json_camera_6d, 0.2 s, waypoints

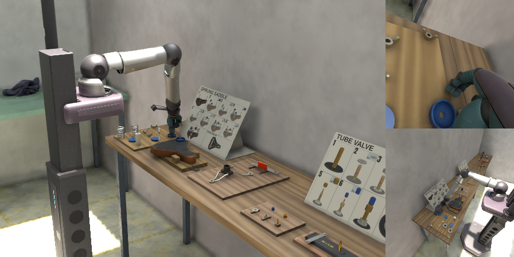R -113 24 2588, 0 94 33, 0 -33 94, 65, tips 15 7 124, 24 87 126, 7 87 126, -10 40 66, -21 39 60. Base. Camera 867, -1 -95 -32
{"arm": {"position": [-0.113, 0.024, 2.588], "rotation": [-1.000, 0.002, 0.000, -0.001, -0.334, 0.943], "gripper": 0.065, "thumb": [0.015, 0.007, 0.124], "index": [0.024, 0.087, 0.126], "middle": [0.007, 0.087, 0.126], "ring": [-0.010, 0.040, 0.066], "little": [-0.021, 0.039, 0.060]}, "base": [0.000, 0.000, 0.000]}

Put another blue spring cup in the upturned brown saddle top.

{"arm": {"position": [-0.113, 0.028, 2.589], "rotation": [-1.000, 0.003, 0.001, 0.000, -0.335, 0.942], "gripper": 0.065, "thumb": [0.015, 0.006, 0.124], "index": [0.024, 0.087, 0.126], "middle": [0.007, 0.087, 0.125], "ring": [-0.010, 0.040, 0.066], "little": [-0.021, 0.039, 0.060]}, "base": [0.000, 0.000, 0.000]}
